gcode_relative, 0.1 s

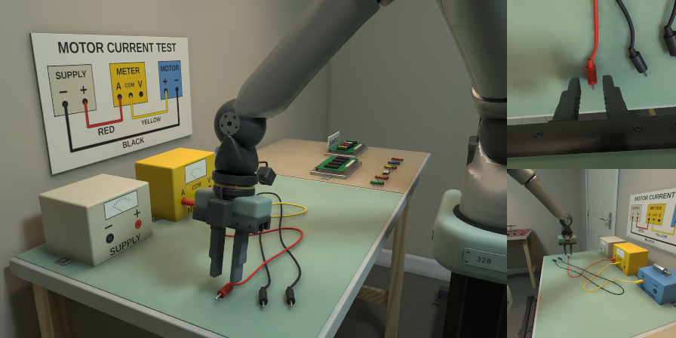R 410 -371 38, 21 -1 -98, 2 100 0, 26. Base. Camera 881 -62 363, -84 -46 -28, -48 88 -1

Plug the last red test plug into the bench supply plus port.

G91 G1 X0.1 Y-0.2 Z-5.5
